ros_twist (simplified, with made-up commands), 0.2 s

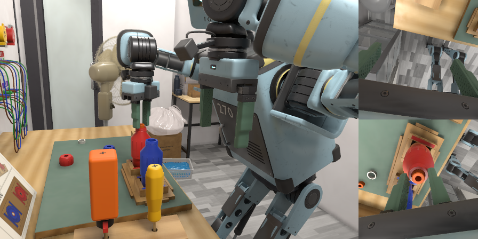R 420 -13 177, 0 0 -100, -82 -57 0, 31. L 360 332 256, -1 0 -100, 0 -100 0, 110. Base. Camera 593 705 383, -37 -90 -25, -93 37 5

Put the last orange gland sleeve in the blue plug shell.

right_twist: {linear: {x: -0.009, y: -0.028, z: 0.076}, angular: {x: 0.00, y: 0.00, z: 0.04}}
right_gripper: {position: 0.031}
left_twist: {linear: {x: 0.069, y: -0.059, z: 0.010}, angular: {x: 0.00, y: 0.00, z: 0.02}}
left_gripper: {position: 0.070}
cmd_vel: {linear: {x: 0.000, y: 0.000}, angular: {z: 0.00}}
